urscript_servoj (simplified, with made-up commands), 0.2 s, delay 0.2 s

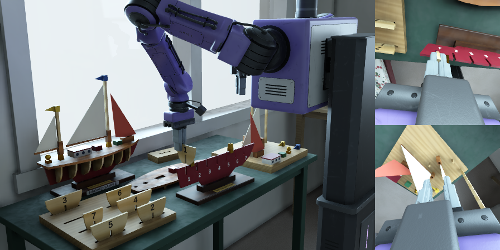R joints 111 63 59 94 -53 -93 1, 524 -367 281, 0 0 -100, 81 -58 0, 24. L joints 123 36 32 125 -70 -54 82, 388 181 186, 0 0 -100, -9 -100 0, 5. Torso joints 832. Base. Camera -538 1189 598, 64 -73 -24, -75 -66 -2
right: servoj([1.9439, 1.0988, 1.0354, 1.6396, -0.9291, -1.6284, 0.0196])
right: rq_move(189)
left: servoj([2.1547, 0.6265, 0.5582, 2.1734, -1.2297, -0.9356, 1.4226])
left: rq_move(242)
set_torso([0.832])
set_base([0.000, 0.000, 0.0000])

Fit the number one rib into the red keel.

left: servoj([2.1279, 0.6115, 0.5586, 2.1483, -1.2413, -0.9208, 1.4170])
left: rq_move(255)
set_base([0.000, 0.000, -0.0002])
